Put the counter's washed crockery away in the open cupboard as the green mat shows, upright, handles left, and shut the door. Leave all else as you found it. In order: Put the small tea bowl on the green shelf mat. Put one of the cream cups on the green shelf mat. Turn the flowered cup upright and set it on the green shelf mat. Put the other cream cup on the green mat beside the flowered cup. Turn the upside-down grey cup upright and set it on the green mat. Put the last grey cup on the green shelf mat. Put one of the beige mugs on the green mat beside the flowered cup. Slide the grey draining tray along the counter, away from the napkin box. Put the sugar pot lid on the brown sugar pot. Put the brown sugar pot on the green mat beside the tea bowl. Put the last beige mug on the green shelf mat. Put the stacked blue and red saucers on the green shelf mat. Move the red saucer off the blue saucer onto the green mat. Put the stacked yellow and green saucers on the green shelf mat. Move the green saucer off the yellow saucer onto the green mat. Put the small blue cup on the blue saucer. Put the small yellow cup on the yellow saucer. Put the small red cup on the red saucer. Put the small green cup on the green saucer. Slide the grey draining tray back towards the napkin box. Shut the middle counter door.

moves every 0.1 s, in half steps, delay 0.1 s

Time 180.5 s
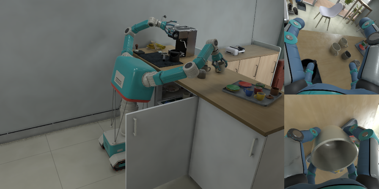C526 R660661712549587505575462446058t500466623i536500623m500537623r465500623e591653665 L577613843597524492521405476120t500567623i566500623m500433623r434500623e474636884

Rm502479494
Ri479499493m502479494 B496500501
Ri479499493m502479494 B488500500
R494494497i479499493m502479494 B478500500
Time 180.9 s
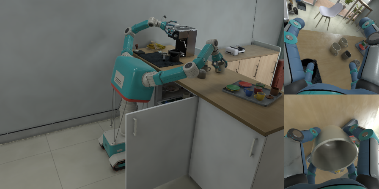C526 R659662712548587505575462446058t500466623i536500623m500537623r465500623e591653665 L577613843597524492521405476120t500567623i566500623m500433623r434500623e473636883

Ri479499494m502479495r520499494 B469500500
Ri479499494m502479495r520499494 B462500500
Ri479499494m502479495r520499494 B454500500
Ri479499494m502479494r520499494 B447500499
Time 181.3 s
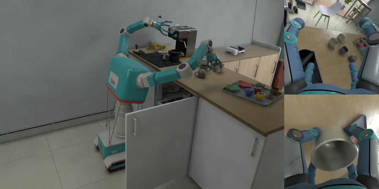C526 R644662704548587505575462446058t500466623i536500623m500537623r465500623e574653657 L561613835597524492521405476120t500567623i566500623m500433623r434500623e457636876

Ri479499494m502479494r520499494 B441500499
Ri479499494m502479494r520499494 B436500499
Ri479499494m502479494r520499494 B432500499
Ri479499494m503479494r520499494 B430500498
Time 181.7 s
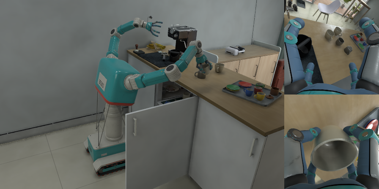C526 R622661694548587505575462446058t500466623i536500623m500537623r465500623e557653648 L540613825597524492521405476120t500567623i566500623m500433623r434500623e439636867

Ri479499494m503479494r520499494 B430500498
Ri479499494m503479494r520499494 B429500498
Ri479499494m503479494r520499494 B431500499
Ri479499494m503479494r520499494 B434500499
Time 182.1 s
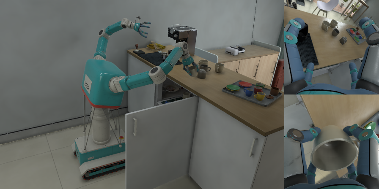C526 R595661681548587505575462446058t500466623i536500623m500537623r465500623e529653635 L512613812597523492521405476120t500567623i566500623m500433623r434500623e412636854

Ri479499494m503479494r520499494 B439500498
Ri479499494m503479494r520499494 B444500498
Ri479499494m503479494r520499494 B450500499
Ri479499494m503479494r520499494 B458500499
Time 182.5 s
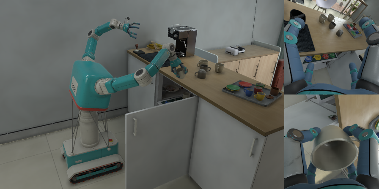C526 R572661669548587505575462446058t500466623i536500623m500537623r465500623e505653624 L489613801597524492521405476120t500567623i566500623m500433623r434500623e389636843

Ri479499494m503479494r520499494 B465500499
Ri479499494m503479494r520499494 B474500499
Ri479499494m503479494r520499494 B483500499
Ri479499494m503479494r520499494
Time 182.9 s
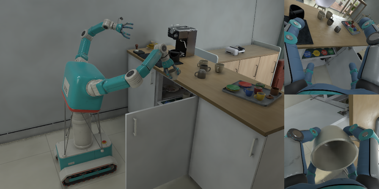C526 R559661663549587505575462445058t500466623i536500623m500537623r465500623e490653616 L477613794597523492521405476120t500567623i566500623m500433623r434500623e374636836

Ri479499494m503479494r520499494
Ri479499494m503479494r520499494
Ri478499494m503479494r520499494
Ri478499494m503479494r520499494
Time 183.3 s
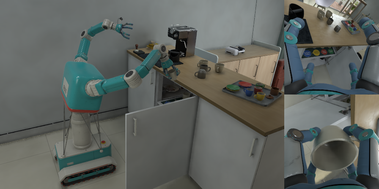C526 R558661663548587505574462445058t500466623i536500623m500537623r465500623e489653616 L477613794597524491521405476120t500567623i566500623m500433623r434500623e374636836

Ri478499494m503479494r520499494
Ri478499494m503479494r520499494
Ri478499493m503479494r520499494
Ri478499493m503479494r520499494
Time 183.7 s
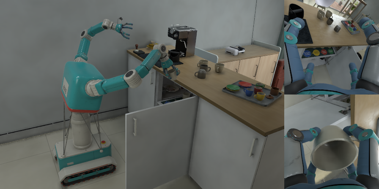C526 R558661663548587505574462445058t500466623i536500623m500537623r465500623e489653616 L477613794597524491521405476120t500567623i566500623m500433623r434500623e374636836

Ri478499493m504479494r520499494
Ri478499493m504479494r520499494 B500500500
R499498501500498500500i478499493m504479494r519499494
R500502508500496500500i478499493m504479494r519499494
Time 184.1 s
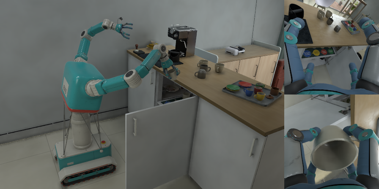C526 R558661663548587505574462445058t500466623i536500623m500537623r465500623e489653616 L477613794597524491521405476120t500567623i566500623m500433623r434500623e374636836

R502508518497490500500i478499493m504479494r519499494
R505516530496484501500i478499493m504479494r519499494e516516515
R508524541496478501500i478499493m504479494r519499494e522522521
R509534551493472502500i478499493m504479494r519499494e524526526
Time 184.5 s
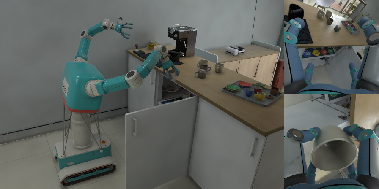C526 R560664668547588507579461453058t500466623i536500623m500537623r465500623e491654618 L477613794597523491521405476120t500567623i566500623m500433623r434500623e374636836

R507542562492464500500i478499493m504479494r519499494e529534531
R507552573490458502500i478499493m504479494r519499494e532542539
R504564582489452500500i478499493m504479494r519499494e536552546
R499576591487446499500i478499493m504479494r519499494e536564549
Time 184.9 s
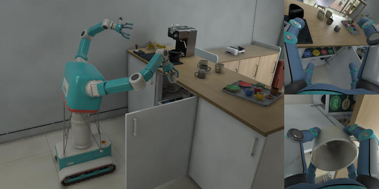C526 R562675682543589514589460480058t500466623i536500623m500537623r465500623e497661624 L477613794597524491521405476120t500567623i566500623m500433623r434500623e374636836

R493588596486440497500i478499493m504479494r519499494e532576553
R486602603483434495500i478499493m504479494r519499494e532594565
R476608605483432492500i478499493m504479494r519499494e524608567
R466616598483432489500i478499493m504479494r519499494e514622566
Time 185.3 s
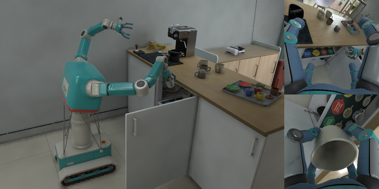C526 R560696704537590522587458526058t500466623i536500623m500537623r465500623e504677636 L477613794597523491521405476120t500567623i566500623m500433623r434500623e373635836

R462612586483436486500i478499493m504479494r519499494e498626562
R455612570483440483500i478499493m504479494r519499494e483634558
R454610553484446482500i478499493m504479494r519499495e467638549
R459604528487458482500i477499493m504479494r519499495e453638538
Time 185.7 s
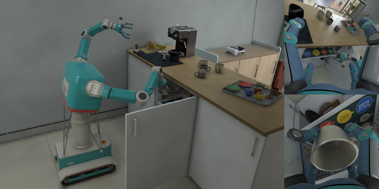C526 R551722722535590527560457567058t500466623i536500623m500537623r465500623e504705650 L477613794597523491521405476120t500567623i566500623m500433623r434500623e374636836

R465596502488470480500i477499493m504479494r519499495e440634525
R473586479491480480500i478499493m504479494r519499494e432620512
R478578465491488483500i478499493m504479494r519499494e425608503
R482572452493494485500i478499493m504479494r519499494e424594498
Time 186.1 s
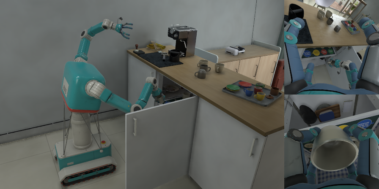C526 R544745720542587527538456582058t500466623i536500623m500537623r465500623e488739656 L477613794597524491521405476120t500567623i566500623m500433623r434500623e374636836

R484568445493500487500i478499493m504479494r519499494e421584493
R483562442494502489500i478499493m504479494r519499494e422572491
R485556444496504490500i478499493m504479494r519499494e426560490
R485550444497506492500i478499493m504479494r519499494e431550491
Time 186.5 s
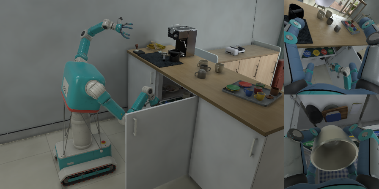C526 R541757709549584524535457583058t500466623i536500623m500537623r465500623e475752654 L477613794597524491521405476120t500567623i566500623m500433623r434500623e374636836

R485542449496506493500i478499493m504479494r519499494e438538493
R485534458497504494500i478499493m504479494r519499494e448530494
R487526465499504496500i478499493m504479494r519499494e457522495
R490518473i478499493m504479494r519499494e467516496
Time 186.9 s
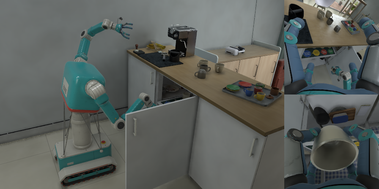C526 R538767699553582520536457583058t500466623i536500623m500537623r465500623e462761653 L477613794597524491521405476120t500567623i566500623m500433623r434500623e374636836

R494510483499502499500i478499493m504479494r519499494e479508499
R497504492i478499493m504479494r519499494
Ri478499493m504479494r518499494
Ri478499493m504479494r518499494
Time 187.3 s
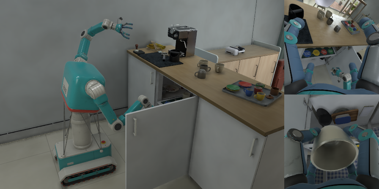C526 R538769696554582519537457583058t500466623i536500623m500537623r465500623e457763652 L477613794597523491521405476120t500567623i566500623m500433623r434500623e374636836

Ri478499493m504479494r518499494
Ri478499493m504479494r518499495
Ri478499493m504479494r518499495 B502500501
Ri478499493m505479494r518499495 B509500503
Ri478499493m505479494r518499495 B518500506
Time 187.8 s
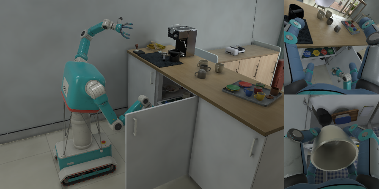C526 R538769696554582519537457583058t500466623i536500623m500537623r465500623e457763652 L477613794597523491521405476120t500567623i566500623m500433623r434500623e374636836

Ri478499493m505479494r518499495 B528500511
Ri478499493m505479494r518499495 B537501515
Ri478499493m505479494r518499495 B545502517
Ri478499493m505479494r518499495 B552502517
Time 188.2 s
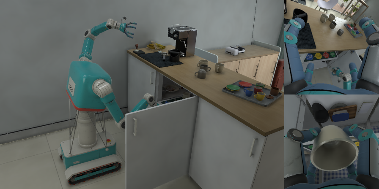C526 R551769707553582520534457584058t500466623i536500623m500537623r465500623e469763659 L487613803597523495522405476120t500567623i566500623m500433623r434500623e381636840

Ri478499493m505479494r518499495 B559503515
R500498500i478499493m505479494r518499495 B563503516
Ri478499493m505479494r518499495 B567504514
Ri478499493m505479494r518499495 B569504513
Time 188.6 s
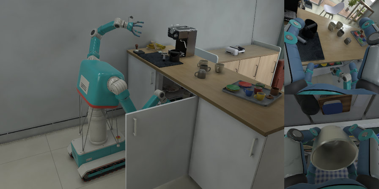C526 R576769733552582525527457586058t500466623i536500623m500537623r465500623e501763681 L505613824597524502524405478120t500567623i566500623m500433623r434500623e398636854

Ri478499493m505480494r518499495 B570505512
Ri478499493m505480494r518499495 B568505509
Ri478499493m505480494r518499495 B566505504
Ri478499493m505480494r518499495 B561505501
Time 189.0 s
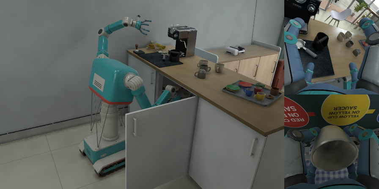C526 R598769758550582528521457588058t500466623i536500623m500537623r465500623e523763698 L520613844597524509525405480120t500567623i566500623m500433623r434500623e409636864

Ri478499493m505480494r518499495 B557505500
Ri478499493m505480494r518499495 B551505497
Ri478499493m505480494r518499495 B543505494
Ri478499493m505480494r518499495 B534505492
